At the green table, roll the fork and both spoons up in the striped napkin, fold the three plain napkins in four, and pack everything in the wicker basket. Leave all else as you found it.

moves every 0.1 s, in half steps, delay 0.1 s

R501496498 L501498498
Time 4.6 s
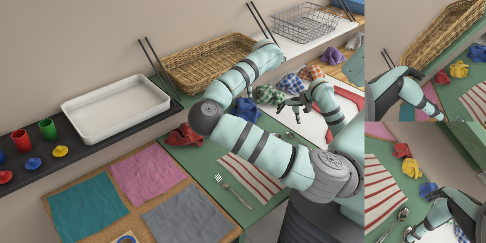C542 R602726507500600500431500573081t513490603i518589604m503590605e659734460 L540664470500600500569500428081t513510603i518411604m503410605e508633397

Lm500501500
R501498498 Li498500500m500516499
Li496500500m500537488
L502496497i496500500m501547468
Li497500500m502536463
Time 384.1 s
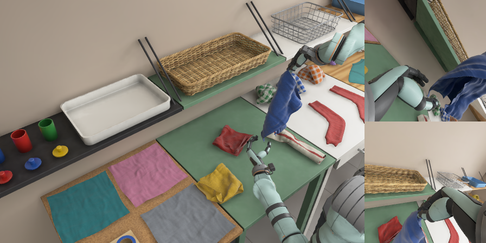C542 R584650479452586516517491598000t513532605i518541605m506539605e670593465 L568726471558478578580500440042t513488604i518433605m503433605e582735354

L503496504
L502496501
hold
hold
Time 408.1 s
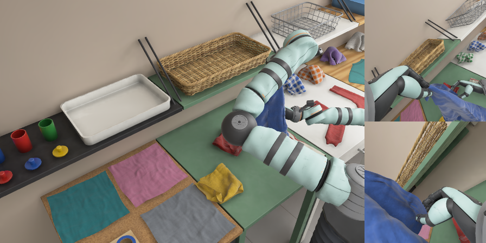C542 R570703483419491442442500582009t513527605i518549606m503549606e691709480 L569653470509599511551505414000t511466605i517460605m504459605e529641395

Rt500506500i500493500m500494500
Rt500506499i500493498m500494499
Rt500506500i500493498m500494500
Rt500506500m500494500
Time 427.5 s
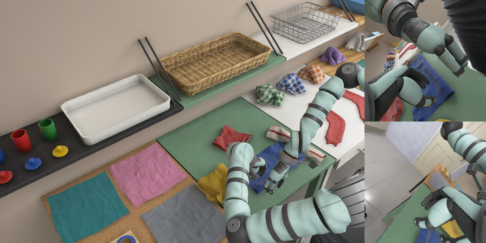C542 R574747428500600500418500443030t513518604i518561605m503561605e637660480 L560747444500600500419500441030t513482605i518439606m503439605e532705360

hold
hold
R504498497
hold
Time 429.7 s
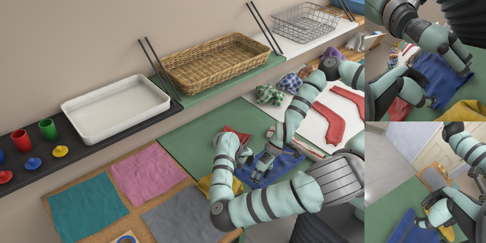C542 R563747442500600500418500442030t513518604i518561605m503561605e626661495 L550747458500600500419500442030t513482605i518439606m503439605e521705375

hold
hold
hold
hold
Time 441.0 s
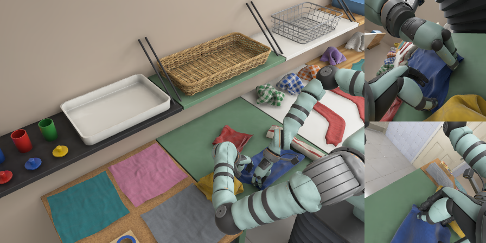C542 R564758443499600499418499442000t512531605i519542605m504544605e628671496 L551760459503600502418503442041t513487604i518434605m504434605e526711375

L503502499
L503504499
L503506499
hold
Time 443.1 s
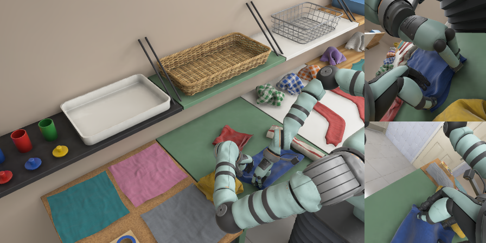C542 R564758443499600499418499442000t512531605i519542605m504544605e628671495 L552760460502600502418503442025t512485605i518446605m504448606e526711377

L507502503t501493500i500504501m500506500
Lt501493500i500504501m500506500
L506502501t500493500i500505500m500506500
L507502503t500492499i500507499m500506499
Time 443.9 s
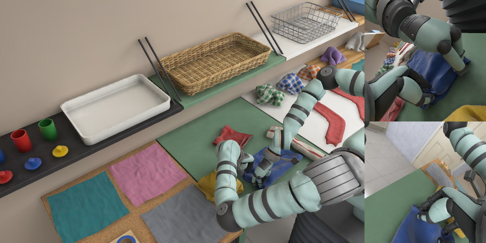C542 R564758443499600499418499442000t512531605i519542605m504544605e628671495 L554760462502600502418503442004t512476605i518458605m504460606e527711378

Lt501495499i499500500m500501499
Lt501487497i499504498m500504498
Lt502480494i498509496m500506497
Lt503476492i499512495m501508496
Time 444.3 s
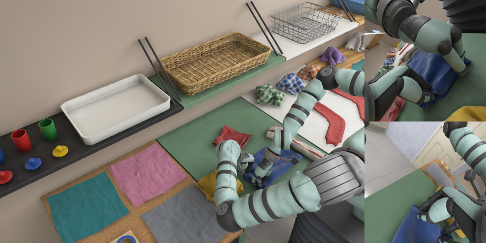C542 R564758443499600499418499442000t512531605i519542605m504544605e628671496 L554760462503600502418503442000t512473605i517460604m503461606e527711378

hold
R504496500 L502500501t503478491
R505492503 L502496501t503477491i501511495
R505488503 L502490501
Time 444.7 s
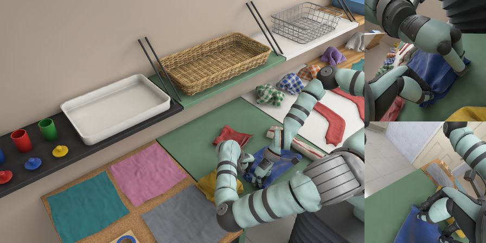C542 R564758444499600499418499442000t512531605i519542605m504544605e629670496 L554760462503600502418503442000t512473605i515461604m502462606e527711378

R510484503 L504480502499500502500
R512480503499500502500 L505472503498500504500
R513478506 L505470503
R513480504 L505472503499498502500
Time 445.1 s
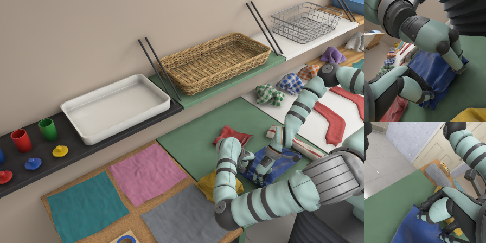C542 R566755445498600499418498442000t512531605i519542605m504544605e630669498 L554756462501600501418502442000t512473605i517461604m502462605e525710378

R510486503499500502500 L504478502
R505490503 L502486501
L502492501
R504496500
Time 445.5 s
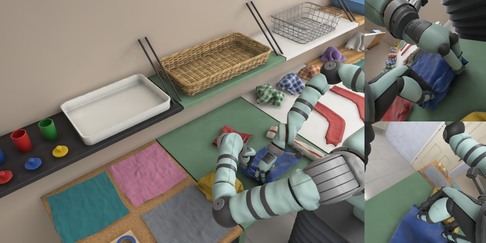C542 R567752446497600499418497442000t512531605i519542605m504544605e632667500 L555752463501600501419501442000t512473605i517461604m502462605e524708379

hold
hold
R504492500 L504492500499500502500
R508484502 L507486503498500504500
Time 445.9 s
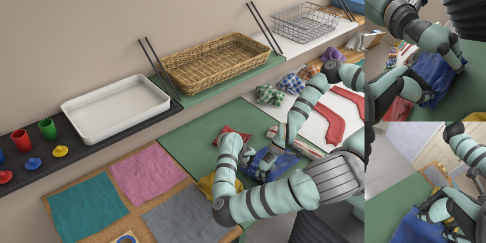C542 R567752446497600499419497442000t512531605i519542605m504544605e633667500 L555752463501600500419501442000t512473605i517461604m502462605e524708379

R514474507496500503500 L512476508497500505500
R520466510 L519466511496502505500
R526462515498500504500 L525462517495502506500
R531460519497500505500 L529462518494500508500
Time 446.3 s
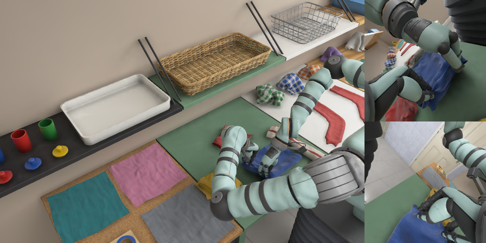C542 R570746448496600497419495442000t512531605i519542605m504544605e636664502 L557747465497600498418496442000t512473605i517461604m502462605e522705383

R533464523495500506500 L532466522494500508500
R536470522495500506500 L536472526494500508500
R539474525495500506500 L540476528494500508500
R542476529495500506500 L543476530496500509500
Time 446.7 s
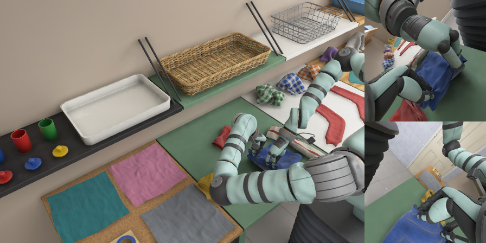C542 R578738454490599493419488443000t512531605i519542605m504544605e649659509 L565740471490599492419487443000t512473605i517461604m502462605e523700396

R543482530494500508500 L545480531496500509500
R545488531494500508500 L543486530493500510500
R545494531494498508500 L543494532493500510500e532492558
R543502532494498508500 L541502531493500510500e538496554
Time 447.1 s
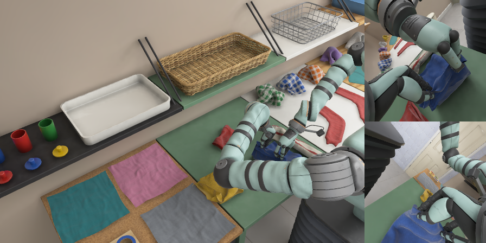C542 R588736461483598489420480443000t512531605i519542605m504544605e662656513 L575737478482598487420478444000t512473605i517461604m502462605e528696409

R541510531494500508500 L542508529492500512500
R542516529494500508500 L542512529492500512500
R542520529494500508500 L540518528493500510500
R540522528494500508500 L535520528495500511500
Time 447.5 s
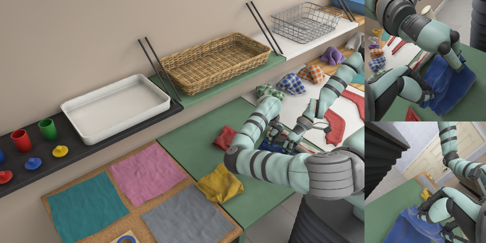C542 R597739468477596484422472444000t512531605i519542605m504544605e672655514 L583741485474595481423468445000t512473605i517461604m502462605e538695420

R536524526494500508500 L534520525494500513500
R533526525494500508500 L532522522492500512500
R530532521495500506500 L530526521493500510500
R527534522495500506500 L527530522495500511500
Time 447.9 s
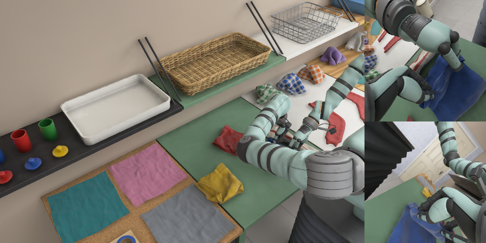C542 R603745473471594480424465446000t512531605i519542605m504544605e677657514 L589745490467591476426459447000t512473605i517461604m502462605e546693427

R526534519495500506500 L523528518495500511500
R520530514497500507500 L519526511496500509500
R514522507497500505500 L513518506497500505500i499512494
R507512503 L505508503
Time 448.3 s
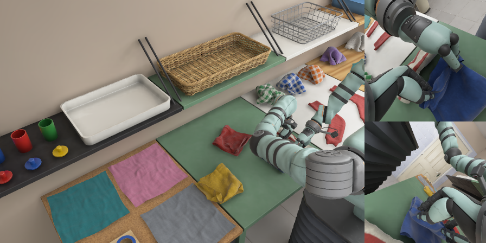C542 R608753478466591476426458447000t512531605i519542605m504544605e680664514 L594752494460587471429451450000t513472605i517461604m502462605e559693433

R502504501 L502502501
hold
L499496497501500503500
hold
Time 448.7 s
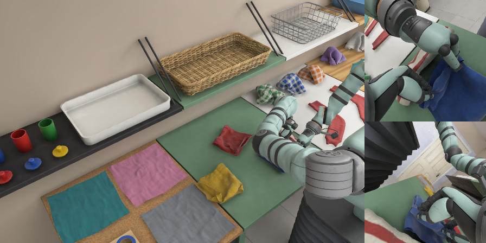C542 R609754478466591476426458447000t512531605i519542605m504544605e680665514 L595753494460587471429451449000t513472605i517461605m502462605e560693433

L501496498500500500500
hold
hold
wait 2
R498496495 L497498496
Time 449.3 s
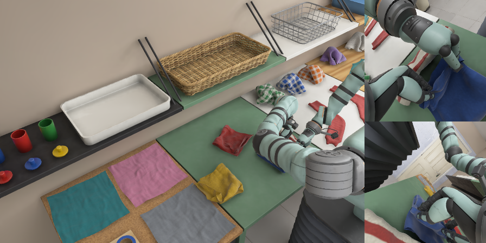C542 R609754478466591476426458447000t512531605i519542605m504544605e680664514 L595753494459587471430450449000t513472605i517461605m502462605e561693434

L495498496
hold
R499498497
hold
hold
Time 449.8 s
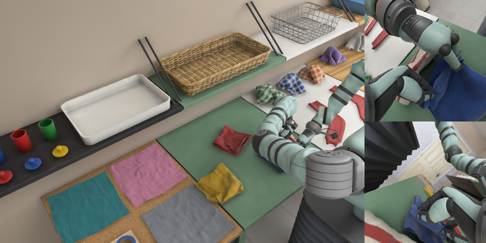C542 R608754478466591476426458447000t512531605i519542605m504544605e680665514 L594753494459587471430450449000t513472605i517461605m502462605e560693433

Rt502518493i498489495m500495498 Lt502480493i499509496m502504497
Rt501508497i499499499m500502499 Lt501490496i500499499m501496499
Rt501496499i499511500m500509500 Lt500502499i501485502m501484500
Rt500491500i498515500m500511500 Lt500507499i502482501m500480501
Rt500489500i499515499m500510500 Lt500510501i502484500m500484500
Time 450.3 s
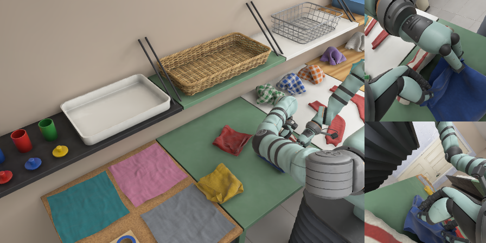C542 R608754478466591476426458447010t513529604i518549605m504552605e680665514 L594753494459587471430450449011t513473604i517449606m503449605e560693433

Rt500493500i499508500m500505500 Lt500507501i501493500m500493500
Ri500502500
hold
Ri500499500
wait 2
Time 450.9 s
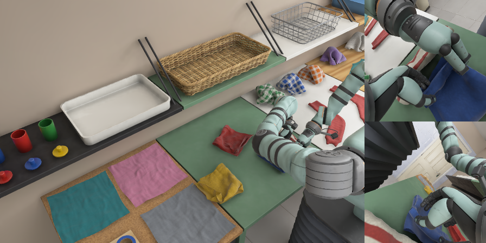C542 R608754478466591476426458447023t513522604i518557605m504557605e680665514 L594753494459587471430450449025t513479605i518442606m503442605e560693433

Lt500499500
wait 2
R504496500 L504496500
R510496503 L511496505501500498500
R518494509 L519492511502500496500
R522490515501500498500 L524488514504500495500e517480515
R525482517502502496500 L524482514506498492500e506472516
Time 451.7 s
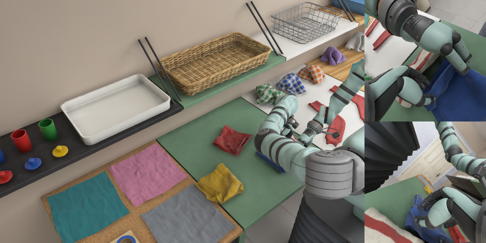C542 R611753479466591476426458447023t513522604i518557605m504557605e681663514 L596753496461587471429451449024t513479605i518442606m503442605e563692435

R525474517504504495500 L522474515507498490500e498474513
R523466518504504495500 L517466510510496489500e488482506
R523462518503504495500 L511462505511494487500
R523462518503508495500 L503466499510490489500
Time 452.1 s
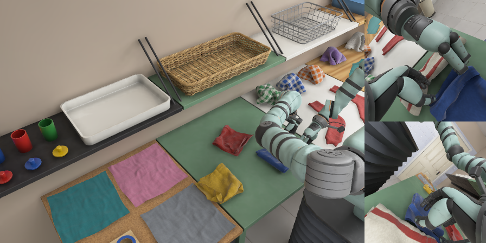C542 R617747484468593479423462448023t513522604i518557605m504557605e687654513 L602747500468592476427460444024t513479605i518442606m503442605e560686437

R523466518503512495500 L496470494509486491500
R524470520503514493500e538474490 L492472489509484491500
R524472520503514493500 L488474488509482491500
R524470520503512495500 L484476483509482491500
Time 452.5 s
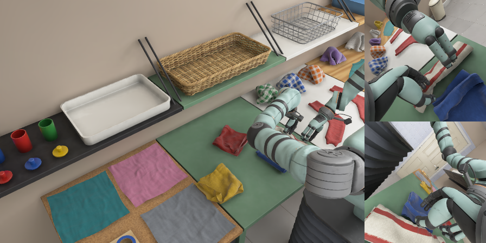C542 R622742489471594484418467454023t513522604i518557605m504557605e694648512 L602742500476595480430469436024t513479605i518442606m503442605e554686434

R524472520503512493500e528474487 L481476480509482491500
R524474520503514493500e536480486 L474476476511482492500
R525474521503514493500e533482482 L469478472511484492500
R525476523503514493500e533480482 L465482467509484491500
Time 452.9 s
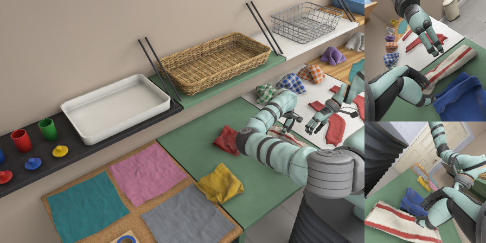C542 R627736494474596489412472462023t513522604i518557605m504557605e702643508 L598737496485598485438478424024t513479605i518442606m503442605e544687428

R525478523503514493500e526482483 L460484463509484491500
R521482521503512493500e518484486 L460484463508484493500
R518484518503510495500e519488487 L463486467507486495500
R514488511502506496500e511494492 L471492473504492495500
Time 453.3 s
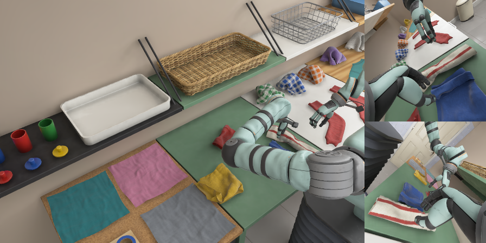C542 R633732500479598494407478472023t513522604i518557605m504557605e710638503 L589734488493599491448489415024t513479605i518442606m503442605e530690416

R510492507501504498500e506496496 L482494482502496496500
L491498491
hold
hold
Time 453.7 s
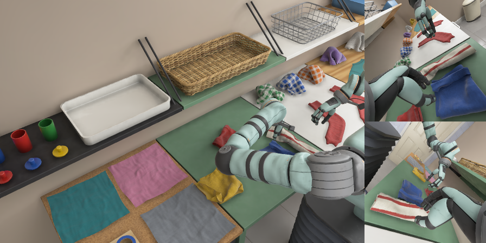C542 R635731502480598495406479474023t513522604i518557605m504557605e711637503 L585733485496600492451491413024t513479605i518442606m503442605e528690412

hold
R497496496501504498500t500496500i500504500m500504500 L498500495502502501500t500502500i500499500m500499500
R495496496499508497500t500491500i500510500m500510500 L496506489503506499500t500503500i500497500m500497500
R490498493497514496500t500486500i500515500m500514500 L493516481504514497500
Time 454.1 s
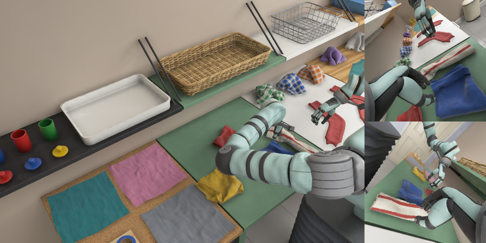C542 R635731502481598495405480476026t513520604i518559605m504559605e711637503 L585734485496600493449492414026t513480605i518442606m503441605e527691411

R484502492495522496500t500483500i500517500m500517500 L492526476504520497500
R482504491494528495500t500481500i500518500m500518500 L489532472504524497500
R480504490494532495500t500481499i500517499m500518500 L487536472504526497500
R480506490495534493500i500512499m500513500 L491534473504528495500
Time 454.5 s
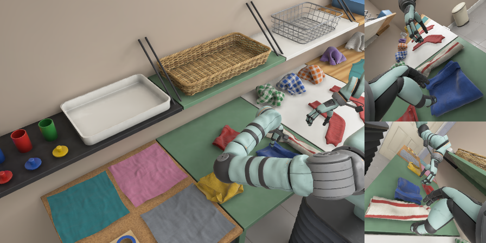C542 R632732501483598494402482491061t513503604i518577606m504577605e712640503 L583739481497600496438495421030t512482605i518439606m503439605e526694407

R482506491495534493500 L492532476504528495500
R482506491494532495500 L493530483504528497500
R480506490494532495500t500499500 L495528487504526497500
R479506492493534497500 L496526489504516497500
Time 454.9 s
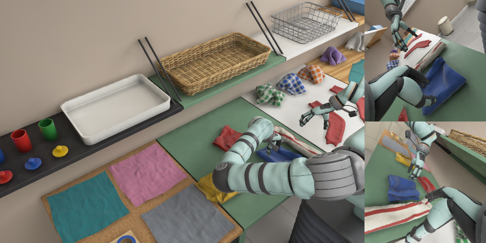C542 R628734499487599493402488517081t513490603i518589604m504589605e714648503 L581747476499600499423499436030t512482605i518439606m503439605e525697402

R479506492492534498500 L497524492
R482506491492532498500 L498522495
R482506491492532498500e476526513 L498520495
R480508490492534498500 L498520495
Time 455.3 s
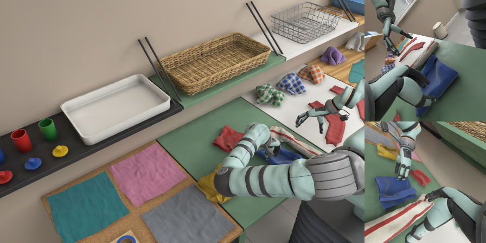C542 R623736498487599489411493545081t513489603i518589604m504589605e711657506 L581754475500600501419501442030t512482605i518439606m503439605e526701400

R480508490492532498500 L499518497
R484506492493528497500 L499512497
R486506493493526497500 L500510496
R490504493496518500500 L501506498
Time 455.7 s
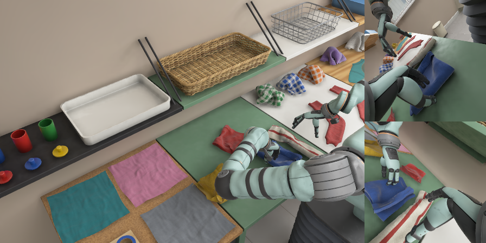C542 R619738497486598487422498563081t513489603i518589604m504589605e707661508 L581758475500600501419501442030t512482605i518439606m503439605e527703399

R494502495497510501500 L501502498
hold
hold
hold
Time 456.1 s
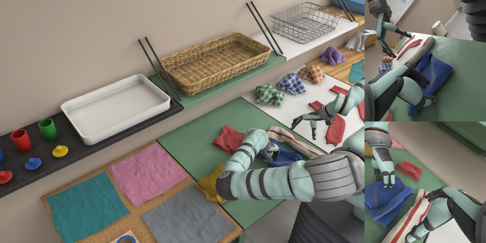C542 R618739496485598485429500570081t513489603i518589604m504589605e704664509 L581759475500600501419501442030t512482605i518439606m503439605e527703399

L501498498
L501502498
L499504497
L499502497
L499504497
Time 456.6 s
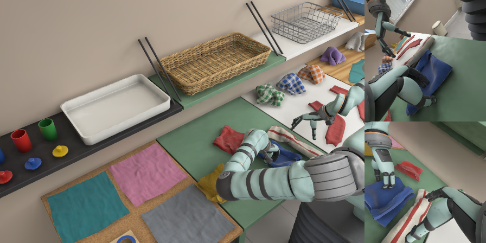C542 R618739496485598485428500570081t513489603i518589604m504589605e704664509 L581760475500600501419501442030t512482605i518439606m503439605e528704399

Li499500499
hold
L499502497
hold
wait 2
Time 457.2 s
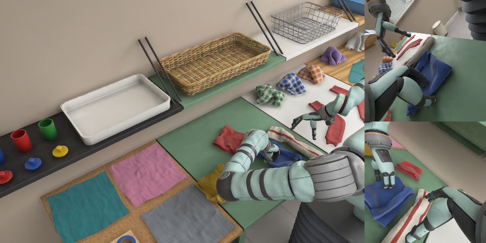C542 R618739496485598485428500570081t513489603i518589604m504589605e704664509 L581760475501600501419501442030t512482605i517439605m503439605e528704399

Lt500495499i500502500m500503500
L501502498t500494499i500504500m500504500
L502502501t500495500m500504501
L502500501t500497500i500503500m500504500
L503502499t500497500i500503500m500504500
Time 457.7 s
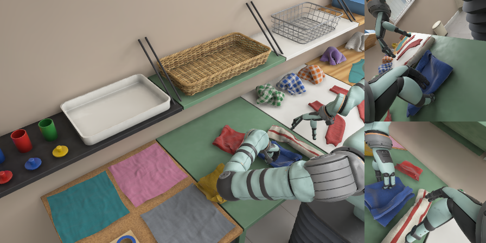C542 R618739496485598485428500570081t513489603i518589604m504589605e704664509 L581760475501600501419501442021t513476604i517443605m503444605e528704399

L503502499t500497500i500503500m500505500
L503502499t500497500i500503500
Lt500496500m500504500
L500502500t500496500i500503500m500504500
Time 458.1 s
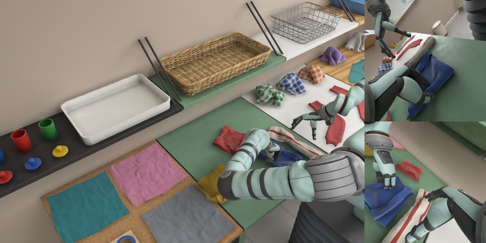C542 R618739496485598485428500570081t513489603i518589604m504589605e704664509 L582760476500600501419501442014t513474604i517447605m503448605e529704400

L502502501t500496500i500502501m500504501
L503502499t500496500i500502501m500504501
L503502499t500495500i500503501m500504501
L503502499t500495500i500504500m500505500
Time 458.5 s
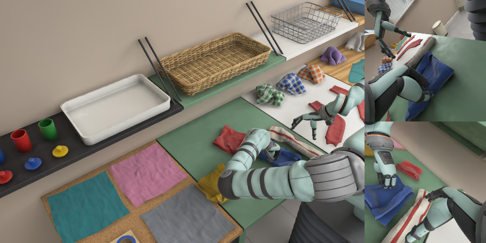C542 R618739496485598485428500570081t513489603i518589604m504589605e704664509 L583760476500600501419501442007t513471605i517451605m503452605e529704401

Lt500494500i500505500m500505500
Lt500497499i500506500m500506500
Li500506500m500506500
Li500507498m500501499
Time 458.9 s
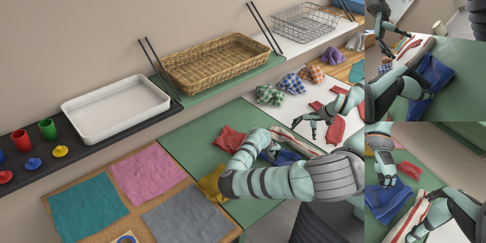C542 R618739496485598485428500570081t513489603i518589604m504589605e704664509 L583760476500600501419501442003t513472606i517455606m503457606e529704401

Lt500493499i500504499m500502499
Lt501486496i500506497m501504498
Lt502480493i499509496m501506497
L498502499502500496500t502477492i499513495m501507497
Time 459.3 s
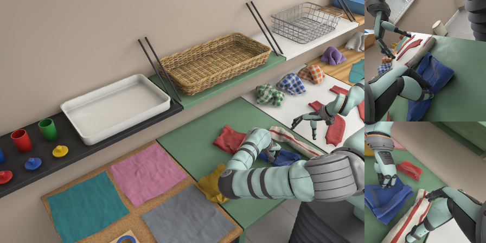C542 R618739496485598485428500570081t513489603i518589604m504589605e704664509 L583760476500600501419501442000t512470605i518457606m504458605e529704401

L496502498504500491500t502479492
L495500496510500485500i498512495
L493498492515500478500t502480492m500507497
L491498491518500476500
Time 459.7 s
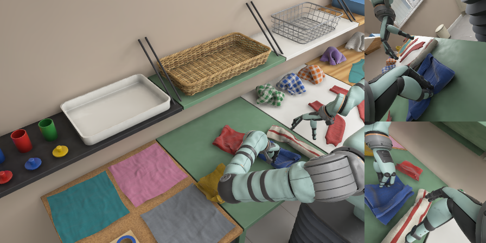C542 R618739496485598485428500570081t513489603i518589604m504589605e704664509 L583759476509599506419510442000t512468605i521460605m504459605e529706398

L491498491519500474500
L491498491520500472500
L491498491520500472500
L491498491519500474500
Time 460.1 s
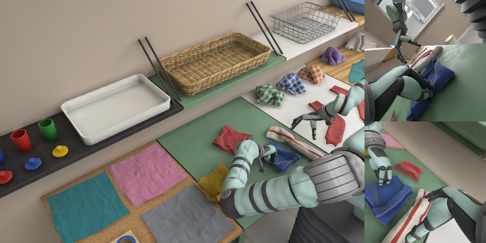C542 R618739496485598485428500570081t513489603i518589604m504589605e704664509 L581759475528594519423534446000t512468605i520460605m504459605e530712388

L492498494518500476500
L494496495514500480500
L495496496509498486500
L499498497505498494500
